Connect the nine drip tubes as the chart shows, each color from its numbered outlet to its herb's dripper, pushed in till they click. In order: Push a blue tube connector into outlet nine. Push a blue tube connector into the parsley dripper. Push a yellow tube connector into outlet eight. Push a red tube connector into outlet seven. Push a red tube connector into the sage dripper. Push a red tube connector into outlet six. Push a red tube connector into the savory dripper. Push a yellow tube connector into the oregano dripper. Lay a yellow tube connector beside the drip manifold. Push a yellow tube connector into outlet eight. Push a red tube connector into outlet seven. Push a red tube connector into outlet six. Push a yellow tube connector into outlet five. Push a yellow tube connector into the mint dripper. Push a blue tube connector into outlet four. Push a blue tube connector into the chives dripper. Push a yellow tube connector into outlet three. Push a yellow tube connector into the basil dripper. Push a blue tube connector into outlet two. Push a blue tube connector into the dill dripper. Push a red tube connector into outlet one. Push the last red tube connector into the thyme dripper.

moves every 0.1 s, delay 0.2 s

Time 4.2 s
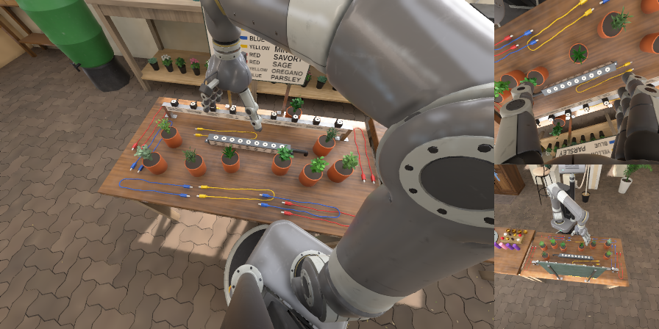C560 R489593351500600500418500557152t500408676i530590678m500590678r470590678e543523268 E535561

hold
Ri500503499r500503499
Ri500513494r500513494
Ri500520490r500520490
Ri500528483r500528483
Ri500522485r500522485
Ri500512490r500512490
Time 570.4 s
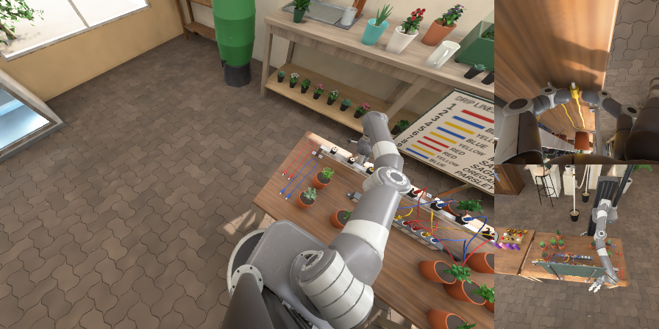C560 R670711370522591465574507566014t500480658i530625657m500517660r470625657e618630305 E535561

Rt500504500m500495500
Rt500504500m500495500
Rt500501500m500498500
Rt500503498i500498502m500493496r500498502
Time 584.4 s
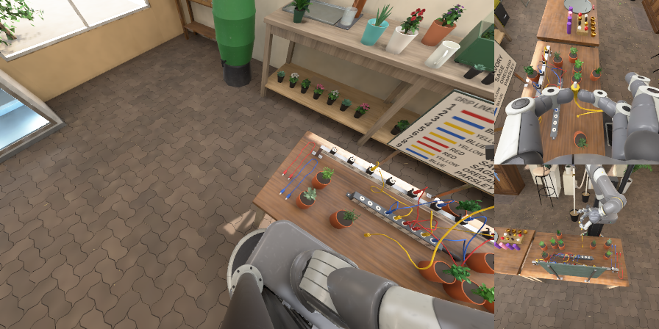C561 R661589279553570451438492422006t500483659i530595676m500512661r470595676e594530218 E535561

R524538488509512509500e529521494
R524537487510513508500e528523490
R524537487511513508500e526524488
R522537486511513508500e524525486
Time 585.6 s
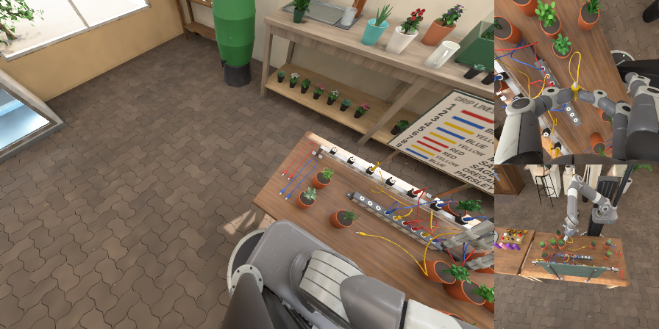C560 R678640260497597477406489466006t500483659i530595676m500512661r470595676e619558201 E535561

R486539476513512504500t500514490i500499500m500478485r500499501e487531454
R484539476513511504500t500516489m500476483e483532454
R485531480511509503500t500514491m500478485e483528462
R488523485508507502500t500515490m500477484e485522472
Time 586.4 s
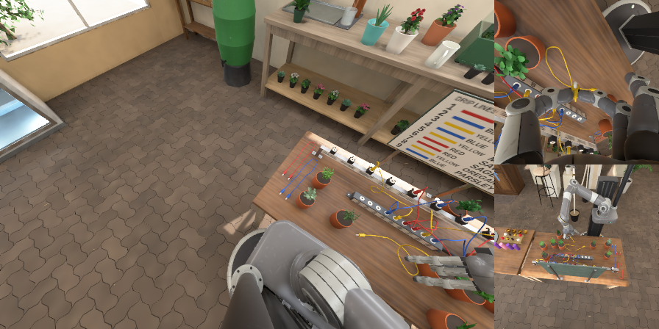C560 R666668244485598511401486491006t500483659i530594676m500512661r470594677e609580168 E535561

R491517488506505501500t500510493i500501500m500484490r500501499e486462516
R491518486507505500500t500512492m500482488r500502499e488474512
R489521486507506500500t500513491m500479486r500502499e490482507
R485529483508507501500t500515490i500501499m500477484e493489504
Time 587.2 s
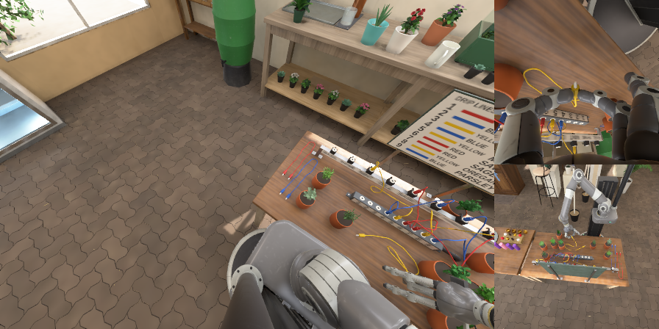C560 R654693231487592536401484506006t500483659i530594676m500512661r470594676e600561174 E535561

R491529489503502501500e504517490
R494523493502502500500e503514492
R497517496t500515490e503511495
R499511499500500500500t500514491m500478486r500499500e503507498
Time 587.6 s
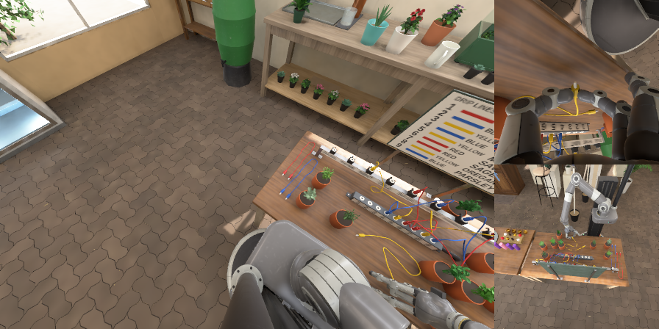C560 R650707226487590542402482508006t500483659i530594676m500512661r470595676e601569169 E535561

R500506500t500510493i500498501m500483490r500498501e503504500
Rt500507495m500488493r500497501e501501500
Ri500499501r500499500
hold
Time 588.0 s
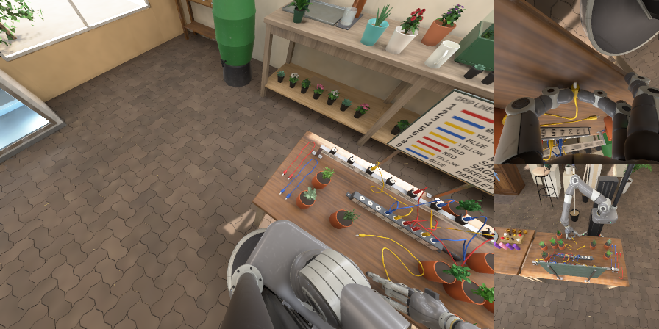C560 R650710226487590542402482508006t500483659i530593677m500512661r470593677e602572168 E535561

Ri500501500r500502499
Rt500505497m500492496r500501500
Rt500501499m500498499r500500501
Rt500499500i500499500m500501500r500499501
Rt500497500m500503500
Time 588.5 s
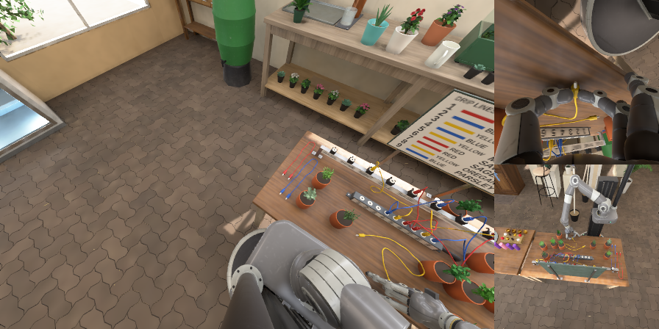C560 R650710226487590542402482508006t500482659i530594677m500512661r470593677e602572168 E535561

Rt500496500m500504500r500499500
Rt500494500i500504498m500507500r500503498
Rt500493500i500516492m500509500r500516491
Rt500496499i500517491m500507499r500517491
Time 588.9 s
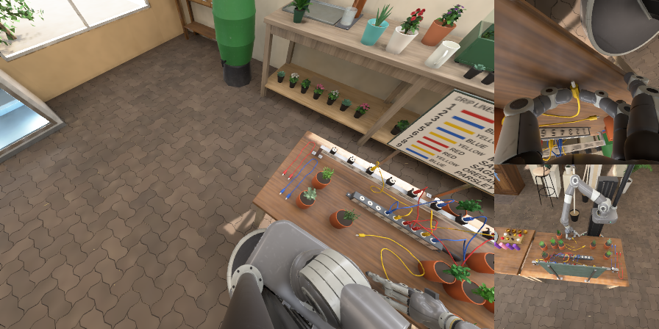C560 R650710226487590542402482508013t500479658i530593677m500516661r470592677e602572168 E535561

Ri500520488r500522487
Ri500517488r500518488
Ri500513490r500514490
Ri500509493r500508494
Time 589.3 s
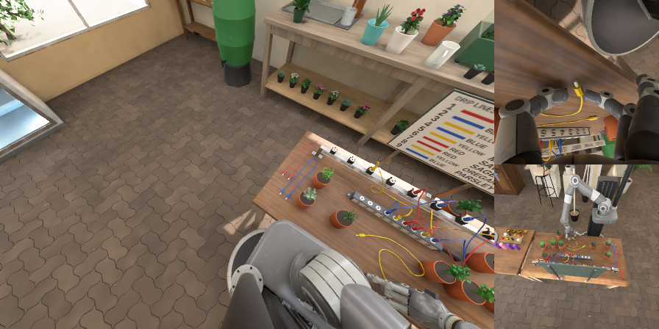C560 R650710226487590542402482508024t500475658i530613666m500522660r470613666e602572168 E535561

hold
R500499500500499500500r500501499
R500497500500498500500r500502498
R500494501500495500500
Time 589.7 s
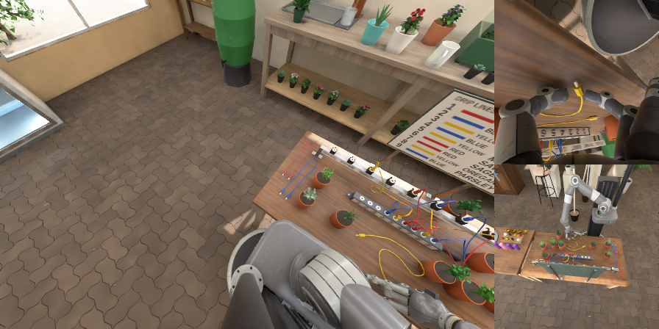C560 R650710226487590542402482508024t500475657i530625657m500522660r470623659e602572168 E535561

R500490501500492500500
R500485503500489500500
R499482506500486500500
R498481510500484500500
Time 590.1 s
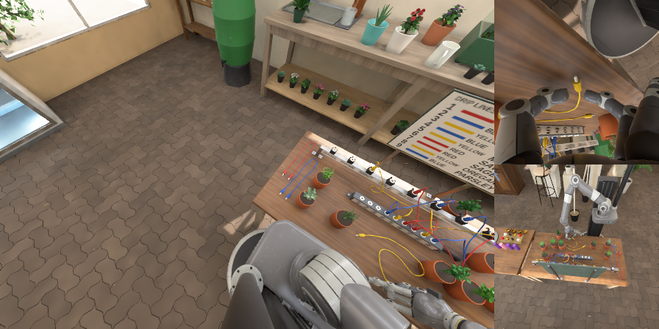C560 R650705226483590540402483497025t500475657i530625657m500523660r470623659e602570169 E535561

R497480514500483500500
R495481516499482500500e506493510
R495482517499482500500
R495482518499482500500
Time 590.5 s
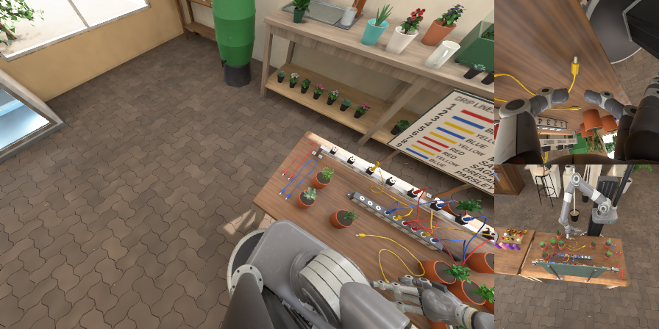C560 R649698231475590535405483475025t500475657i530625657m500523660r470623659e603567172 E535561

R494482518499482500500
R494483519499482500500
R494483519500483500500e507496511
R494486519500483501500e509500509
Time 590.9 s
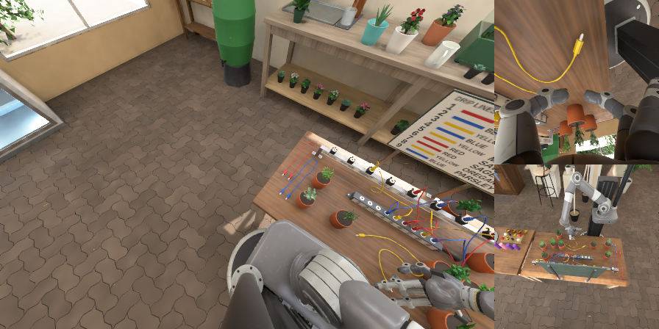C560 R646690238467591525415483450025t500475657i530625657m500523660r470623659e606563178 E535561

R495490519500483501500e512502510
R496496520501483502500
R496500521502484502500
R496502522502484503500
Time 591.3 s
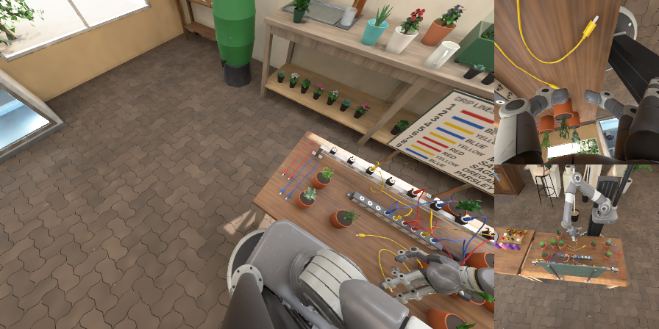C560 R643685247460591514434482427025t500475657i530625657m500523660r470623659e612563184 E535561

R496504522502484503500
R496505522502484503500
R495504521502484503500
R496504521501484503500e520517517
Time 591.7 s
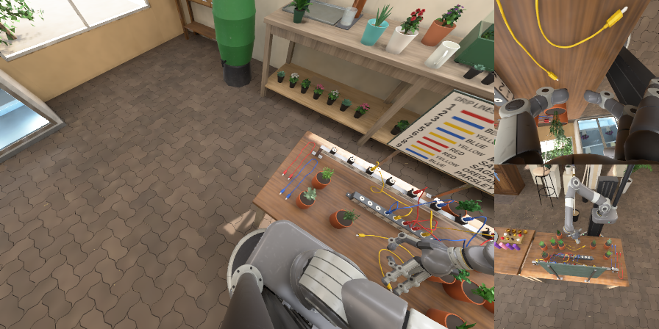C560 R642686256455589507452483414025t500475657i530625657m500523660r470623659e619567189 E535561

R496505522501484503500e520519517
R496505522501485504500e519517520
R496507521501485504500e519517522
R496515518501486504500e519521522
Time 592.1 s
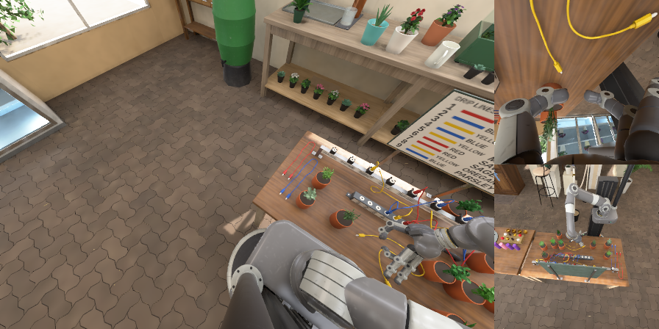C560 R639688266449586496478482404025t500475657i530625657m500523660r470623659e629575199 E535561

R497523515501489504500e518525520
R497529511500492503500e516528516
R498529507500494502500
R499523503500497501500
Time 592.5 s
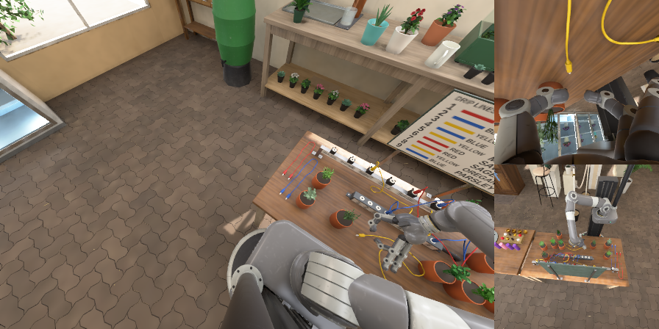C560 R638695272445583488495483402025t500475657i530625657m500523660r470623659e636583206 E535561

R500514501500499501500
R500506500
hold
hold
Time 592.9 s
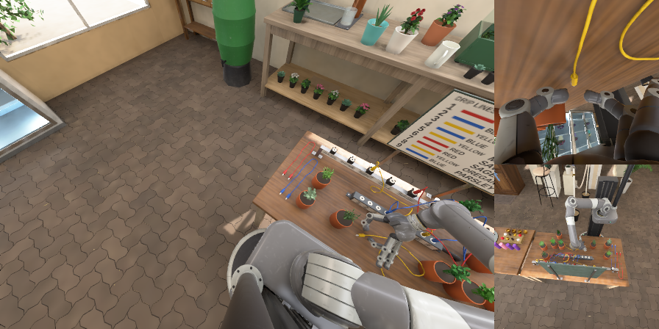C560 R638704274443581485500482402025t500475657i530625657m500523660r470623659e640592211 E535561

hold
R500504500
R500509500
R500514500
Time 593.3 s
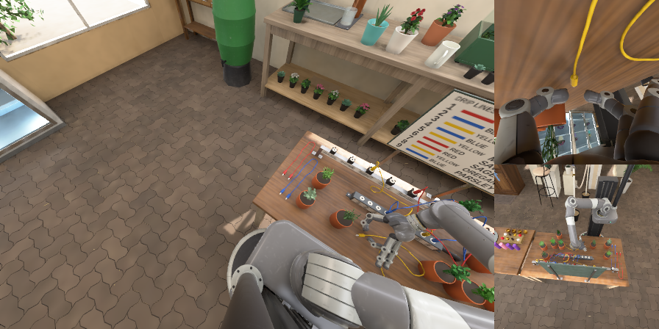C560 R638704274444581486500483402025t500475657i530625657m500523660r470623659e640592210 E535561

R501515500
R501512500
R500507500
hold
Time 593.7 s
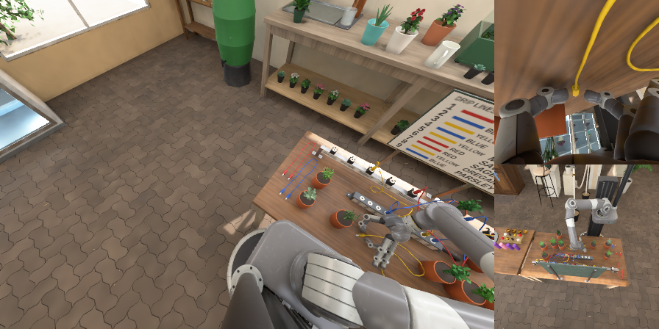C560 R638710273444581486500482402025t500475657i530625657m500523660r470623659e641596211 E535561

hold
Rt500503502m500496500r500502498
Rt500504501m500495500
Rm500495500
Rt500503501m500495500
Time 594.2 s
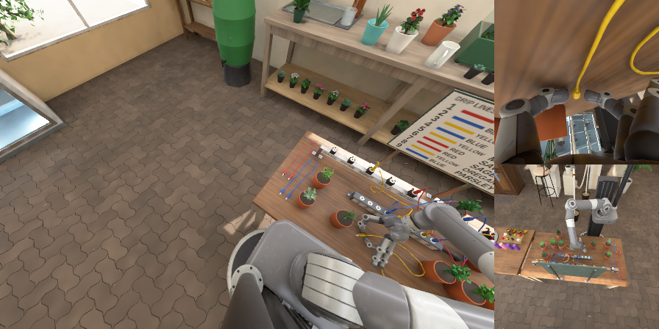C560 R638711274444582486500483401021t500477657i530625657m500521660r470623659e642597211 E535561

Rt500502501m500495500
Rt500502501m500495500
Rt500503501m500495500
Rt500503501m500495500
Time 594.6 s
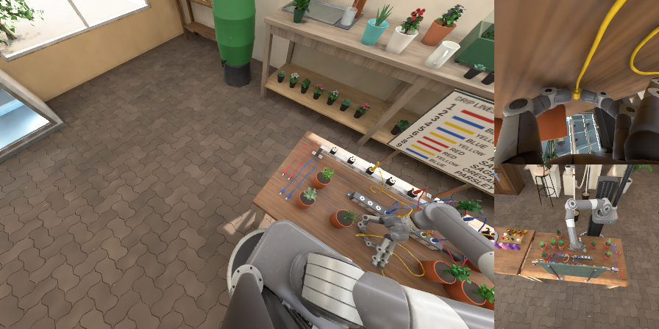C560 R638711274444582486500483401012t500480657i530625657m500516660r470622659e642597211 E535561

Rt500500501m500500499
Rt500501499i500499501m500495497r500501499
Ri500497502r500499500
R500499499t500503499i500497503m500494498
R500495499t500503499i500497502r500500499
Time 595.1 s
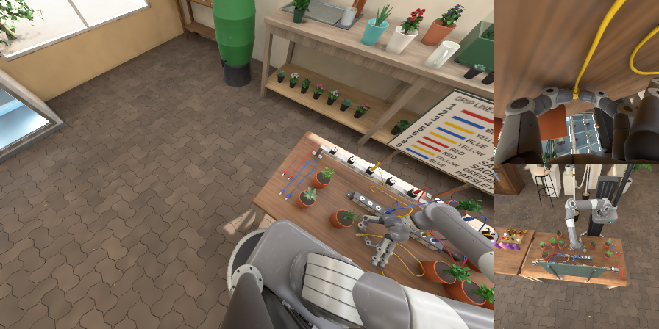C560 R638711274444582486500483401008t500482658i530624657m500513660r470622660e642597211 E535561

R500485500500500498500t500504498i500494504m500493497r500502499
R501474501500500496500t500505498i500494505m500493496r500502499e493478493
R502463501501499492500i500492506m500492496r500499500e488467491
R503457502501498488500t500506497i500492505m500491495r500496503e482456491
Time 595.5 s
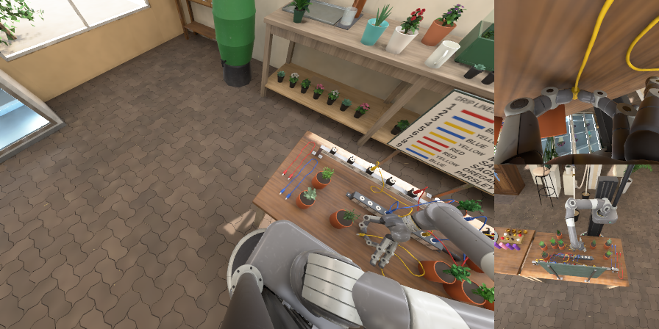C560 R638708273445582486500483401007t500482658i530619661m500512660r470616664e640594211 E535561

R505455504501498485500t500507497i500492505m500490495r500496503e479453494
R507457505501498484500i500492505m500489494r500499501e477454495
R509463506501499484500t500508496i500493504m500488494e477459497
R510468508501500484500i500492505r500499501e477464500
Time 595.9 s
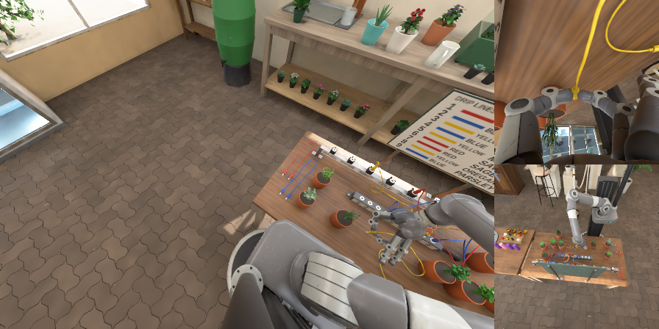C560 R640690275461591486499484401006t500482658i530610668m500512660r470611668e633576207 E535561

R511470509501500483500i500492504r500498501e477466502
R512470509501501483500i500492504e476467503
R512470508501501483500m500488493r500498501e476469505
R511472509500501483500r500495503e475470508
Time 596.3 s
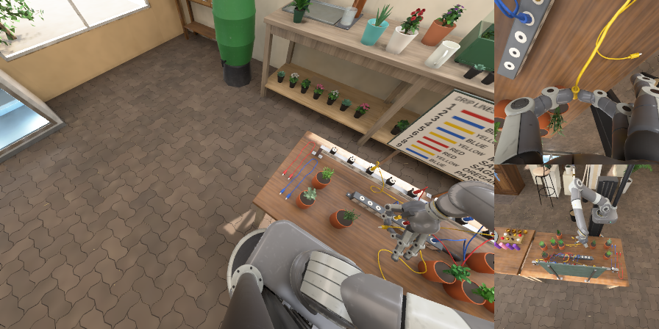C560 R645674278489599488495487401006t500482658i530600674m500512661r470609670e620556207 E535561

R511475510500501483500
R510480512500501483500i500499501r500495503
R509487514499501483500
R508494516499501483500t500509495m500487492r500497501
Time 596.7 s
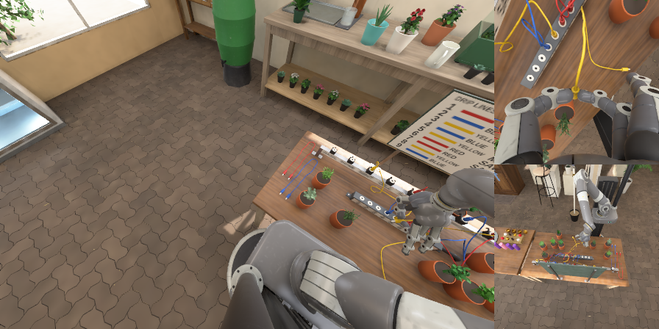C560 R650663282511599488491489401006t500482658i530596676m500512661r470605672e612546210 E535561

R508498518499501482500t500510494m500484490r500498501e492486530
R507499518499501482500t500512493m500482489r500498501e495490532
R507499518498501482500t500513492m500480487r500496502e497493535
R507500518498501482500m500479487r500497501e500497537
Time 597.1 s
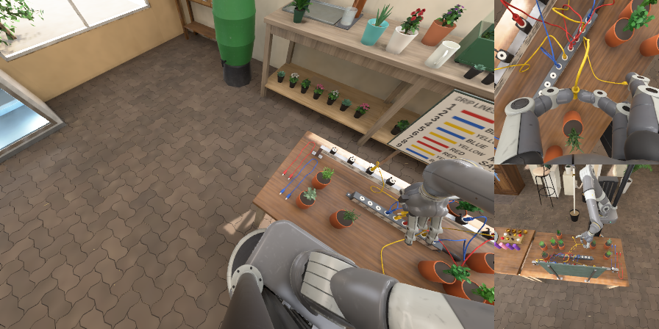C560 R655659290539591486486491401006t500482658i530595676m500512661r470601674e606537225 E535561

R507502518498501482500t500514492i500501499m500478486e505501537
R506505517498501483500t500515491m500477485r500499500e510507538
R505514515498501483500r500499500e517516541
R504524513498501484500t500516490m500476484r500498501e524525545
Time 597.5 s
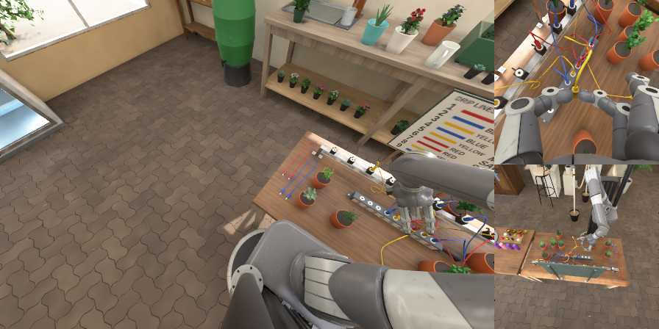C560 R659659297558579483483492402006t500482658i530595676m500511661r470598675e607537237 E535561

R503534511498501486500e528534547
R502541508498501487500i500499500m500475483r500498501e527541549
R501544504499501490500e523543544
R500543502499501493500e519541536
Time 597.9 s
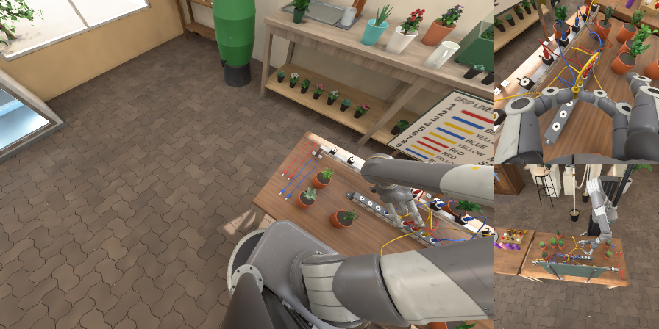C560 R661669303574564480479494402006t500482659i530596676m500512661r470597676e616547255 E535561

R499537500500501496500e515535526
R499530499500500498500e511528517
R499519499e507518510
R500511499t500513492i500498501m500479487r500498501e504510505
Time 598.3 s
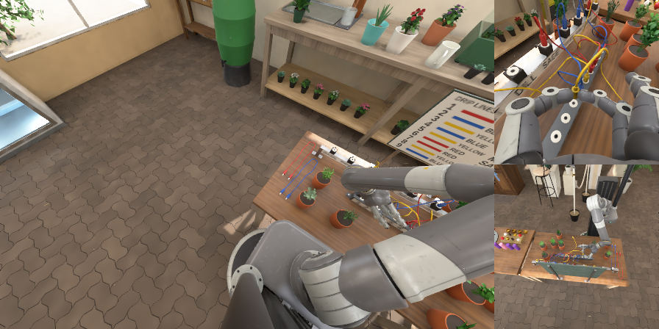C561 R661686304581555478477496403006t500482659i530595676m500512661r470595676e625564271 E535561

R500505499t500510494i500496502m500485491r500495502e502505501
Rt500508495i500497502m500487493r500497501
Ri500499501r500499500
Ri500501500r500502499
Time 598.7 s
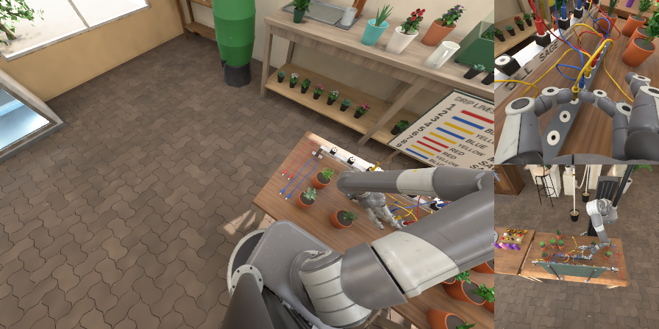C560 R661692304581554478477496403006t500482659i530593677m500512661r470593677e627569274 E535561

hold
R500502500500500499500
R500503500499500497500i500501499
R500505500498500495500
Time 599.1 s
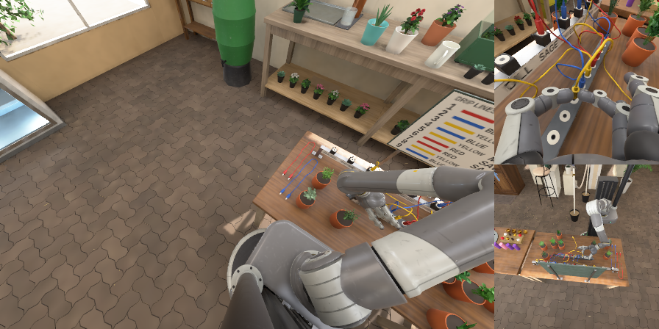C560 R661692304581554478477495403006t500482658i530593677m500512661r470593677e627569274 E535561

R500507500498500494500
R500507500499500496500
R500507500500500497500
R500505500
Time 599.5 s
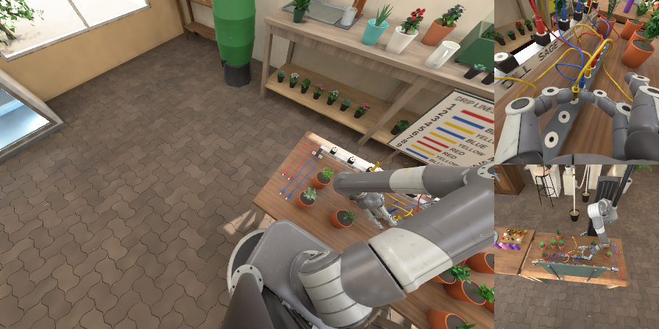C560 R661694304584549477477495403006t500482658i530594676m500512661r470593677e626573279 E535561

R499504500
R500502500t500510494i500501500m500485491r500501500
Rt500511493m500482489
Rt500513492m500480487
